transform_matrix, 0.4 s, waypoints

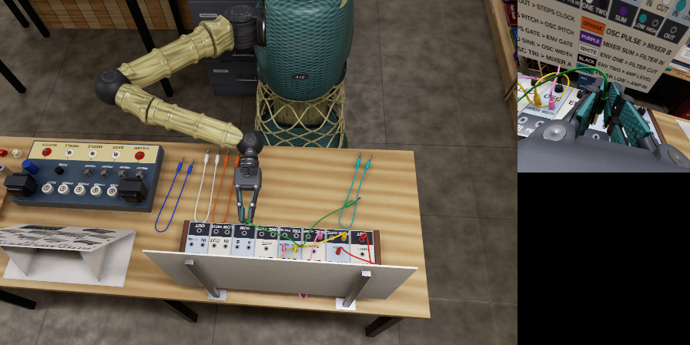R 794 -140 1020, 97 2 -24, 2 -100 0, 12. Base. Camera 1233 18 2160, -46 -10 -88, -8 99 -7
matrix: 0.236 0.019 0.972 0.794 0.003 -1.000 0.019 -0.140 0.972 -0.002 -0.236 1.020; gripper: 0.012
base: 0.000 0.000 0.000

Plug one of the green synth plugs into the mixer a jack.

matrix: 0.026 0.058 0.998 0.833 -0.003 -0.998 0.058 -0.139 1.000 -0.004 -0.026 0.995; gripper: 0.000
